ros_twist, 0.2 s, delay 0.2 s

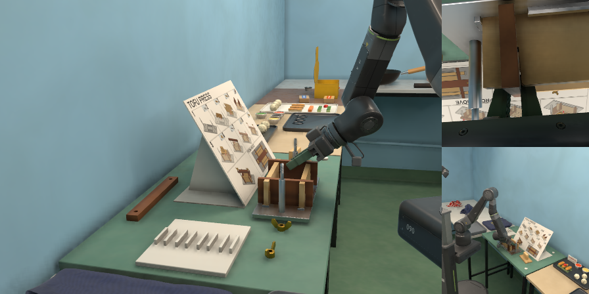R 303 -416 73, 71 -36 -60, 45 89 0, 11. Base. Camera 698 679 438, -17 -95 -26, -98 19 -3

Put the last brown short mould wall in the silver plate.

twist: {linear: {x: 0.001, y: -0.002, z: -0.006}, angular: {x: 0.00, y: 0.00, z: 0.00}}
gripper: {position: 0.000}
cmd_vel: {linear: {x: 0.000, y: 0.000}, angular: {z: 0.00}}
